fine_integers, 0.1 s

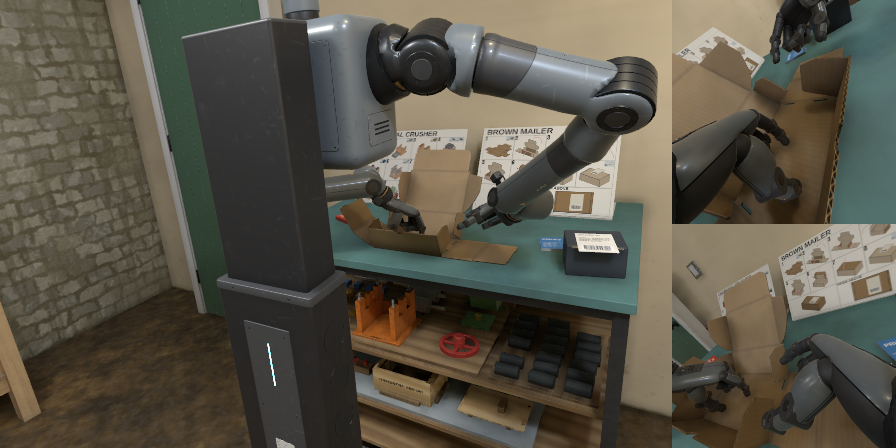R 466 -164 90, -2 86 -50, 100 -2 -8, 49, tips 17 1 123, 28 91 125, 6 43 75, -13 40 66. L 473 17 19, 0 -1 -100, -68 73 0, 33, tips 16 -13 123, 27 -81 125, 6 -44 74, -13 -41 65. Base. Camera -665 -506 482, 79 53 -30, 53 -84 -10
46619,-16404,9012,-16210,-15174,-8507,4928,1716,148,12315,2759,9105,12543,560,4347,7471,-1309,4001,6623,47266,1670,1887,11507,-29188,110,3316,1614,-1265,12342,2662,-8068,12507,560,-4394,7406,-1317,-4068,6543,0,0,0

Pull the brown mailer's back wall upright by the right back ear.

47894,-16210,9417,-15808,-14235,-8790,4921,1741,107,12307,2748,9101,12545,560,4338,7395,-1315,4000,6633,46983,2115,247,11531,-29126,-170,3369,1697,-1265,12303,2664,-8074,12541,560,-4395,7418,-1324,-4084,6490,6,0,1
